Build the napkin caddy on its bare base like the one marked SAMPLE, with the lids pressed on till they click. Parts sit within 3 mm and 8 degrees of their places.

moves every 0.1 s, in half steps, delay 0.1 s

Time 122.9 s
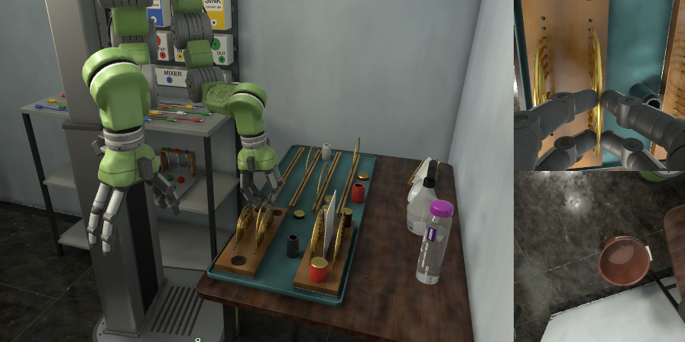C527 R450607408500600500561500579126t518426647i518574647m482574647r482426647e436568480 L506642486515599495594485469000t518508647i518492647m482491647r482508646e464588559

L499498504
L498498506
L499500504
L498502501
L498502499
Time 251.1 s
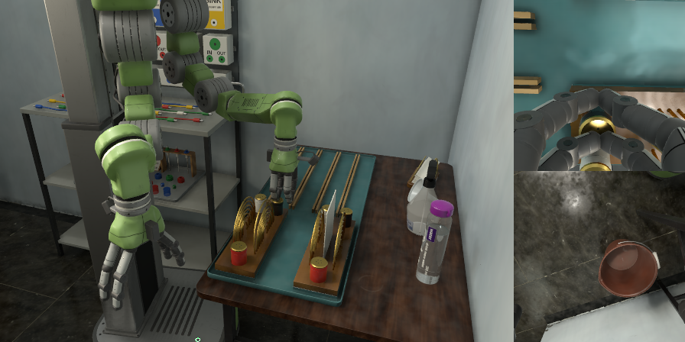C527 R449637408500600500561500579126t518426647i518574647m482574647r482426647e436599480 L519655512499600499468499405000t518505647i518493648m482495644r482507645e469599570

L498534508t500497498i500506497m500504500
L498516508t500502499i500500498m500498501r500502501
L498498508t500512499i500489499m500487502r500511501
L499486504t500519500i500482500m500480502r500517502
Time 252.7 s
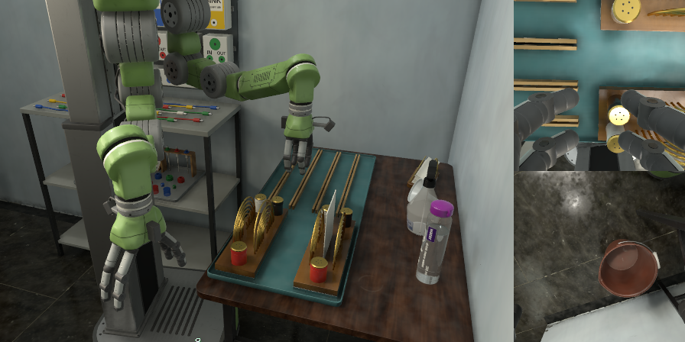C527 R450637408500600500561500579126t518426647i518574647m482574647r482426647e436599480 L529633517500600500468500405031t518524647i518476647m482476647r482524647e474588569

hold
L492492491500484500500t500495500i500505500m500505500r500495500
L484486483500470500500
L480488475500464500500m500505500
L477494472500462500500t500497499i500506498m500505499r500496499
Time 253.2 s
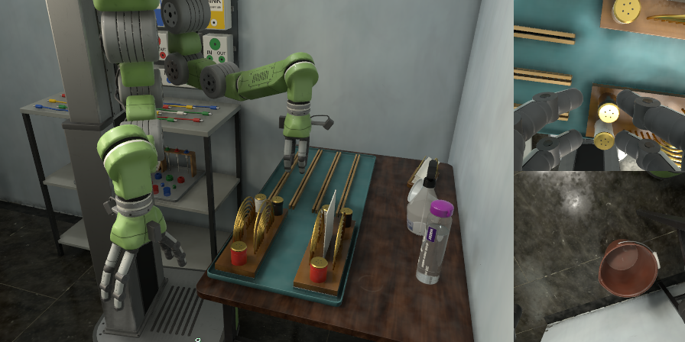C527 R450637408500600500561500579126t518426647i518574647m482574647r482426647e436599480 L527631515500600500482500402024t518519647i518480647m482479647r482520647e474587568

L477498472500462500500t500493498i500511496m500510497r500490497
L477500472500462500500t500500501i500500499m500501500r500499500
L479500473498464499500t500502501i500497501m500498501r500502501
L476502474498464499500
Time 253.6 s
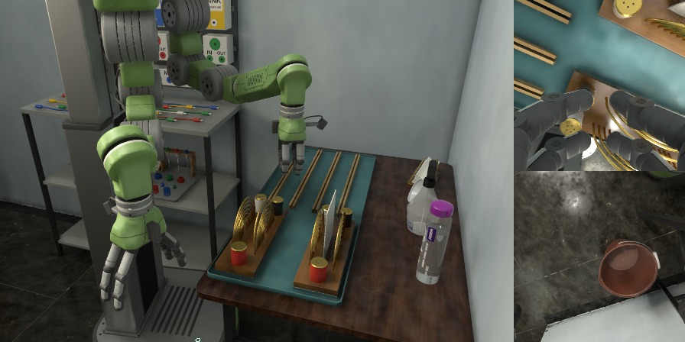C527 R450637408500600500561500579126t518426647i518574647m482574647r482426647e436599480 L522631508500600500511500401014t518516646i518486645m482485645r482515645e474589564

L476504474500462500500
L479504473500462500500
L479504473498462499500
L476506474500462500500
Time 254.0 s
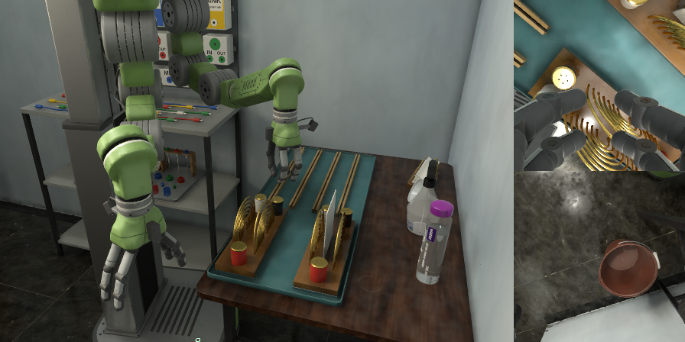C527 R450637408500600500561500579126t518426647i518574647m482574647r482426647e436599480 L518632501500600500539500408021t518519647i518482646m482482647r482518647e473591561

L476506474500464500500
L478508475498464499500
L479510473498462501500
L478512475499462502500
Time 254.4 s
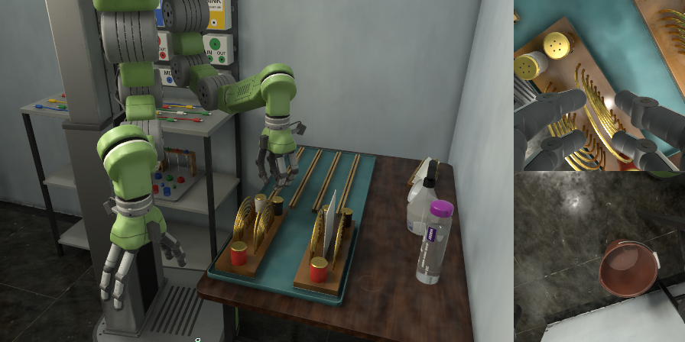C527 R450637408500600500561500579126t518426647i518574647m482574647r482426647e436599480 L513634495500600500563500423021t518519647i518482646m482482647r482518647e472594557

L480512475500464500500
L480514475500464500500
L480516477498462499500
L481520480498462499500
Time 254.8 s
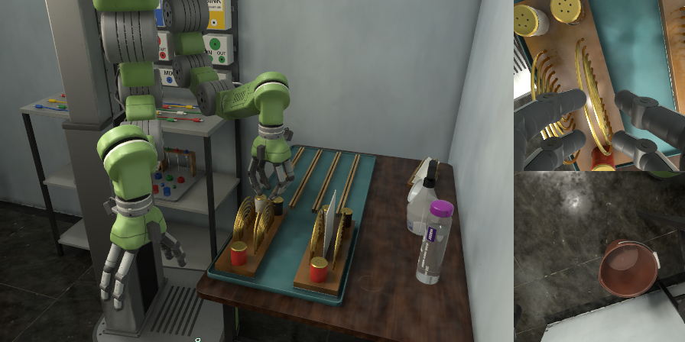C527 R450637408500600500561500579126t518426647i518574647m482574647r482426647e436599480 L509637489500600500583501444021t518519647i518482646m482482647r482518647e472596553

L488524486500464500500
L490524491500468500500
L493516496498480499500
hold
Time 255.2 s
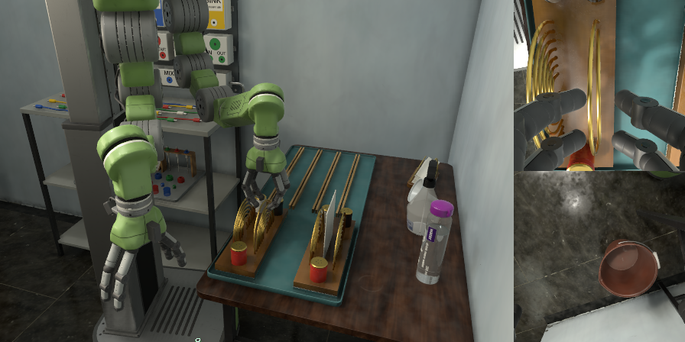C527 R450637408500600500561500579126t518426647i518574647m482574647r482426647e436599480 L507643486500600500594500466021t518519647i518482646m482482647r482518647e471600551

hold
L499498504500500500500
hold
L500500500
L501502498
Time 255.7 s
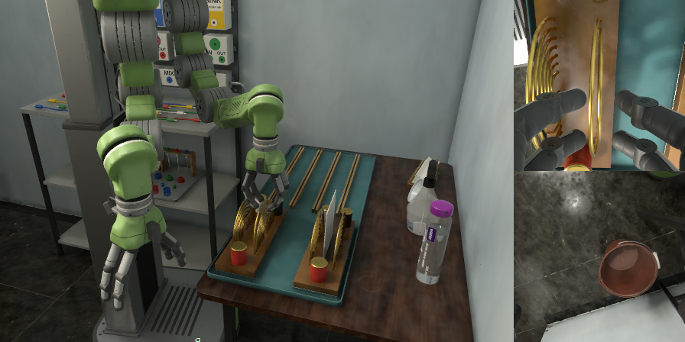C527 R450637408500600500561500579126t518426647i518574647m482574647r482426647e436599480 L506643486500600500595500468021t518519647i518482646m482482647r482518647e471601551

hold
hold
hold
Lt500489500i500508501m500508501r500492501
hold
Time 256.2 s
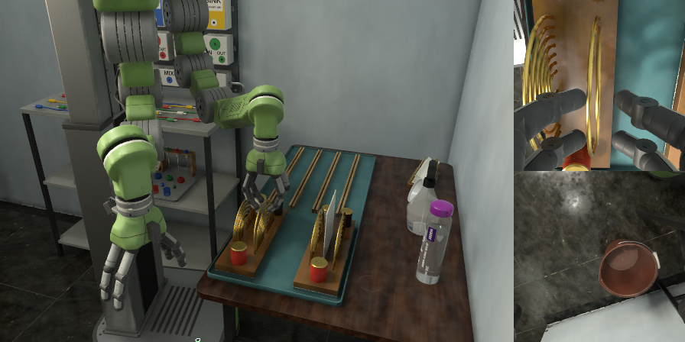C527 R450637408500600500561500579126t518426647i518574647m482574647r482426647e436599480 L507643485500600500595500468021t518519647i518482646m482482647r482518647e471601551

Li500509500m500509500r500491500
Lm500506499r500494499
hold
hold
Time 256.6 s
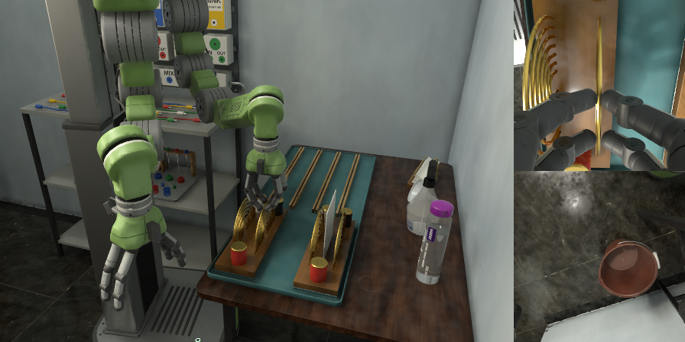C527 R450637408500600500561500579126t518426647i518574647m482574647r482426647e436599480 L507643485500600500595500468002t518508647i518491647m482491647r482509647e471601551

hold
Lt500499499i500503499
hold
Li500504499
hold
Lt500498499i500504498
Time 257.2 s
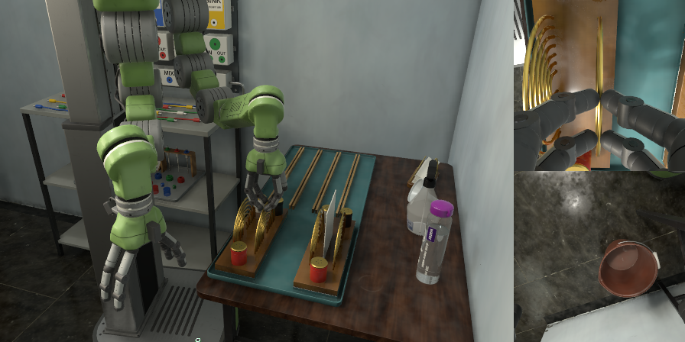C527 R450637408500600500561500579126t518426647i518574647m482574647r482426647e436599480 L507643485500600500595500468000t518508646i518492647m482491647r482509647e471601551

Lr500498499
Li500503498r500497499
L498498501t500498500i500502499
hold
L499496502
L499496502
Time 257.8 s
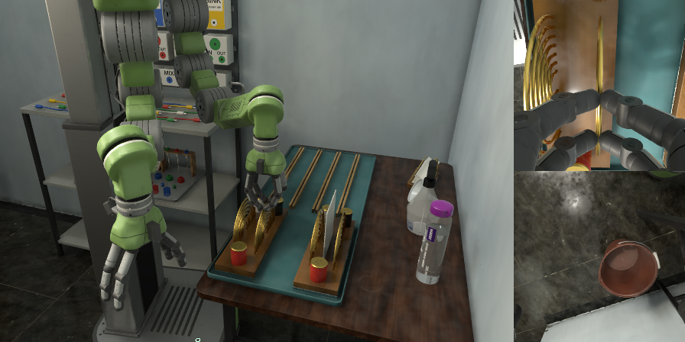C527 R450637408500600500561500579126t518426647i518574647m482574647r482426647e436599480 L507643485500600500595500468000t518508647i518493646m482492647r482507646e471601551

L498496501
L498496501t500502500i500498501r500501500
L499494504t500503500i500496502
L499492504t500502500i500497501
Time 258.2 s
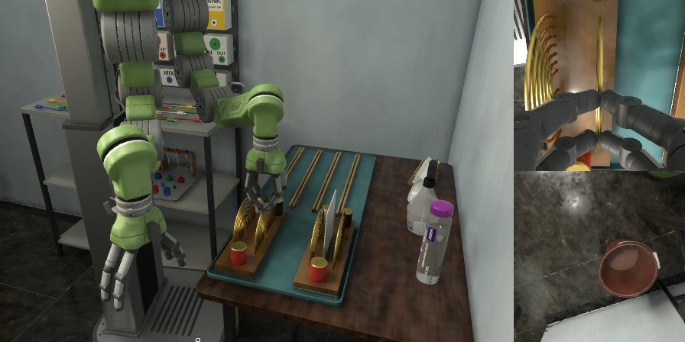C527 R450637408500600500561500579126t518426647i518574647m482574647r482426647e436599480 L507642485500600500595500468000t518508646i518493646m482492647r482507646e471600551

L499492502i500499500
Lt500499500
Li500501500
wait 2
Lt500506500i500494500m500494500r500506500
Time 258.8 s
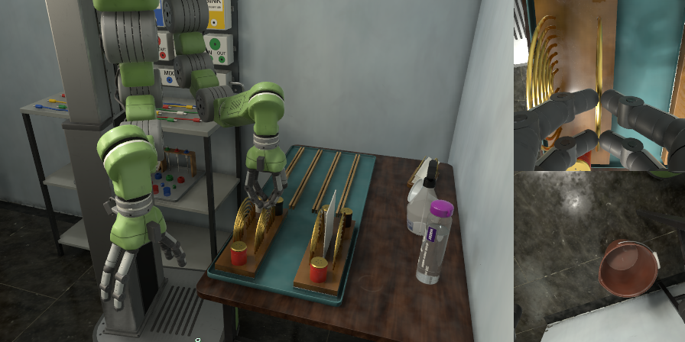C527 R450637408500600500561500579126t518426647i518574647m482574647r482426647e436599480 L507641485500600500595500468001t518508646i518492647m482492647r482508646e471600551

Lt500512500i500489500m500488500r500512500
Lt500515500i500485500m500485500r500515500
hold
hold
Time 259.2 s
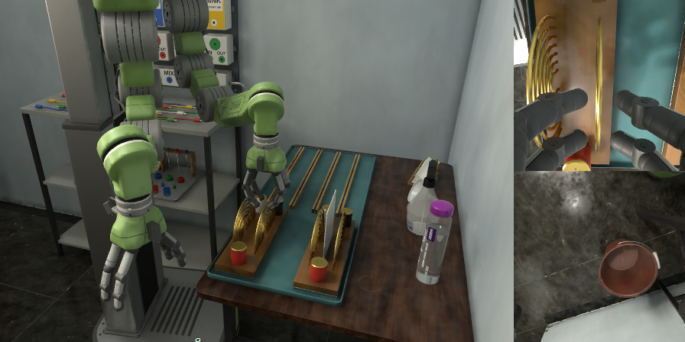C527 R450637408500600500561500579126t518426647i518574647m482574647r482426647e436599480 L507641485500600500595500468024t518521647i518481647m482480647r482519646e471600551

hold
L501488511
L505472525
L511456539
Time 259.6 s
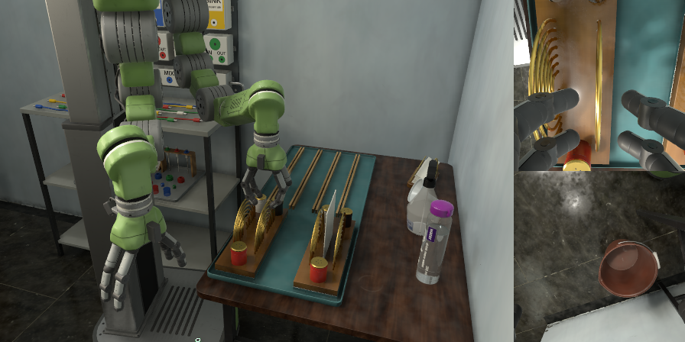C527 R450637408500600500561500579126t518426647i518574647m482574647r482426647e436599480 L507640487500600500595500468032t518524646i518476647m482476647r482523646e471600551

L516442551
L518438553
L515444548
L511460534
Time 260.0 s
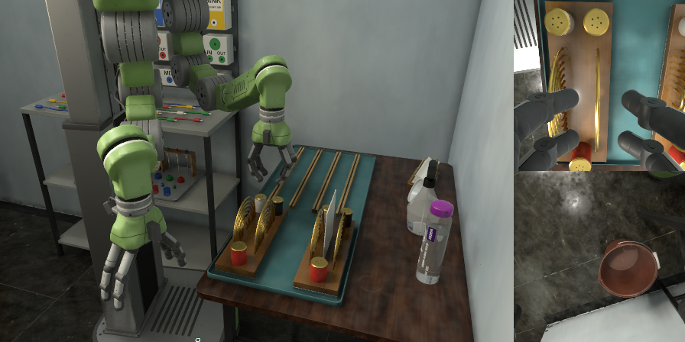C527 R450637408500600500561500579126t518426647i518574647m482574647r482426647e436599480 L511628497500600499595500468032t518524646i518476647m482476647r482523646e471594557

L504480516
hold
L498500501
hold
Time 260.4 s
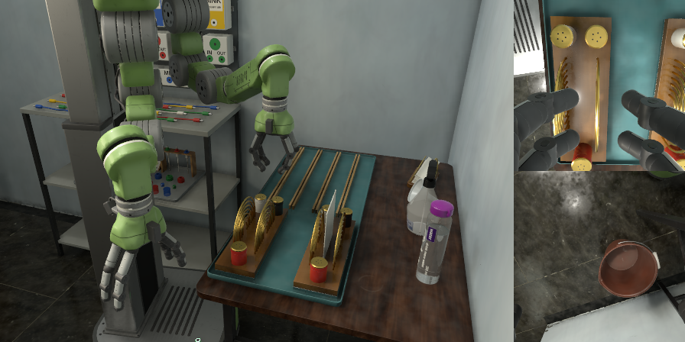C527 R450637408500600500561500579126t518426647i518574647m482574647r482426647e436599480 L512624500500600500595500468032t518524646i518476647m482476647r482523646e471589560

hold
hold
L499498504
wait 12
L497500503
hold
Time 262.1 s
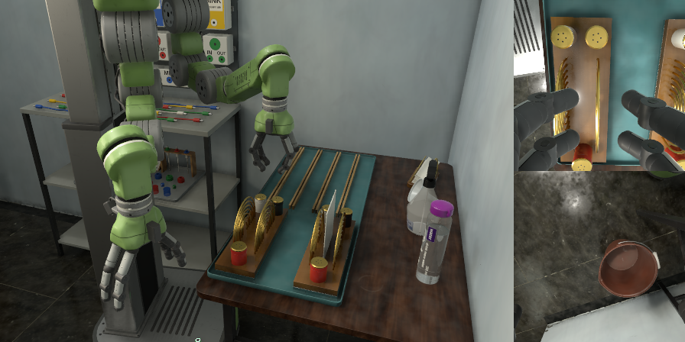C527 R450637408500600500561500579126t518426647i518574647m482574647r482426647e436599480 L512624500500600500595500468032t518524646i518476647m482476647r482523646e471589560

hold
hold
hold
hold
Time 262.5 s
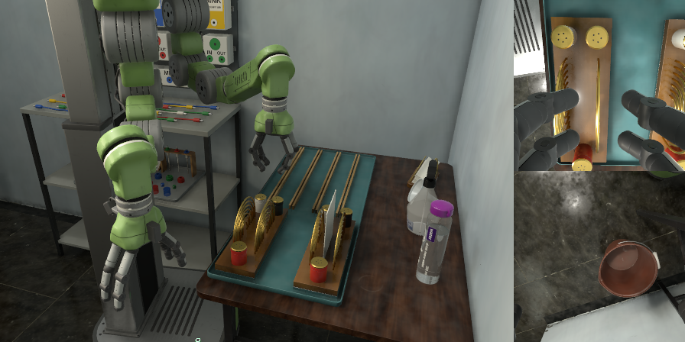C527 R450637408500600500561500579126t518426647i518574647m482574647r482426647e436599480 L512624500500600500595500468032t518524646i518476647m482476647r482523646e471589560

done
